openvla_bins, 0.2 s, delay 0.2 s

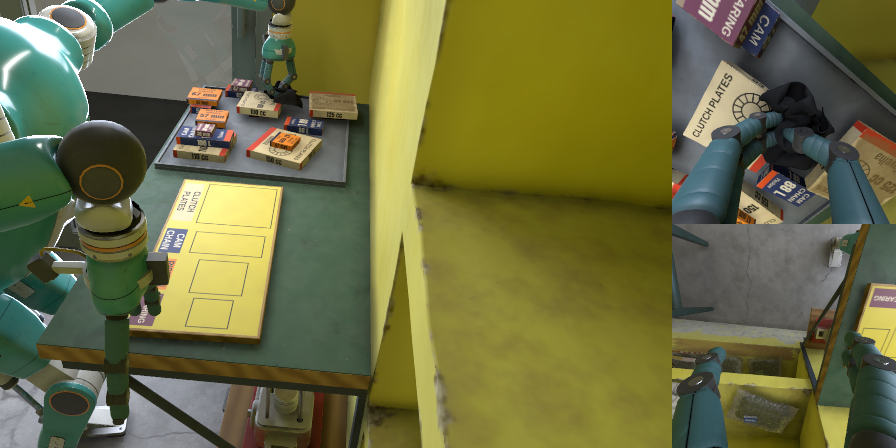R -222 139 624, -9 82 57, -11 -57 81, 126, tips 0 -75 146, 12 74 147, -12 74 147. L -155 -355 1524, -9 82 57, 87 -21 45, 0, tips 0 5 141, 12 -8 145, -12 -7 145. Base. Camera 654, 9 -82 -57

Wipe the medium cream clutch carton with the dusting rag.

128 128 128 128 128 128 255 128 128 128 128 128 128 128 128 128 107 125 129 128 128 128 0 128 128 128 128 128 128 128 128 128 128 128 128
